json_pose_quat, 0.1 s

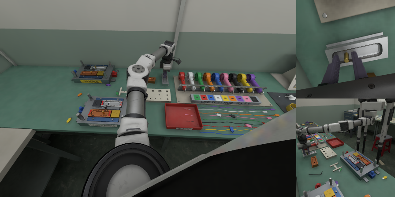R 809 -400 36, 0 -1 -100, -92 40 0, 26. Base. Head -22 52. Camera 239 -28 592, 57 -23 -79, -38 -93 0
{"arm": {"position": [0.809, -0.400, 0.036], "rotation": [0.002, 0.547, -0.837, 0.003], "gripper": 0.026}, "base": [0.000, 0.000, 0.000], "head": [-0.385, 0.908]}

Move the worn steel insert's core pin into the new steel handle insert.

{"arm": {"position": [0.808, -0.400, 0.056], "rotation": [0.004, 0.546, -0.838, 0.002]}}
